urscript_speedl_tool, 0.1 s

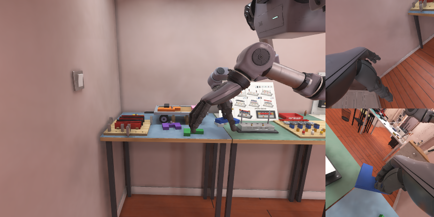R 358 309 1057, 0 100 0, 31 0 -95, 5, tips 15 36 124, 21 56 126, 5 56 125, -12 43 55, -28 41 51. L 148 193 535, 1 100 -9, 100 -2 -9, 96, tips 15 12 123, 26 -105 124, 5 -106 125, -16 -106 122, -40 -102 103. Base. Camera 415, 0 24 97, 100 0 0

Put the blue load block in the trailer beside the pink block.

speedl(in_tool([-0.020, -0.031, -0.012, 0.00, 0.00, 0.46]), a=5) # right
rq_move(255) # right
set_thumb([0.000, 0.000, 0.000]) # right
set_index([0.000, 0.000, 0.000]) # right
set_middle([0.000, 0.000, 0.000]) # right
set_ring([0.000, 0.000, 0.000]) # right
set_little([0.000, 0.000, 0.000]) # right
speedl(in_tool([0.000, 0.000, 0.000, 0.00, 0.00, 0.00]), a=5) # left
rq_move(0) # left
set_thumb([0.000, 0.000, 0.000]) # left
set_index([0.000, 0.000, 0.000]) # left
set_middle([0.000, 0.000, 0.000]) # left
set_ring([0.000, 0.000, 0.000]) # left
set_little([0.000, 0.000, 0.000]) # left
set_base([0.000, 0.000, 0.00])
